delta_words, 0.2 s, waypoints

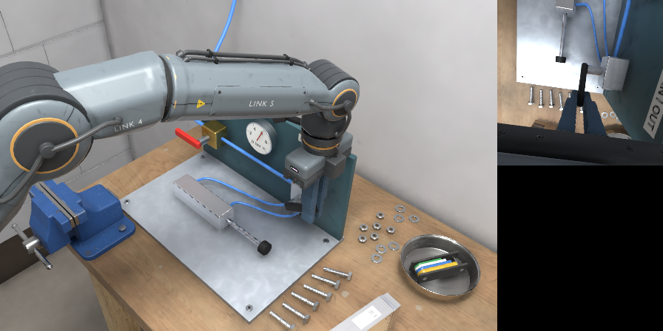R 116 675 650, -1 100 1, 71 0 71, 12. Camera 1692, 0 65 76, 100 1 0

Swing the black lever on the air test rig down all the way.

R right 1 down 8 near 2 tipnear 1 close 3
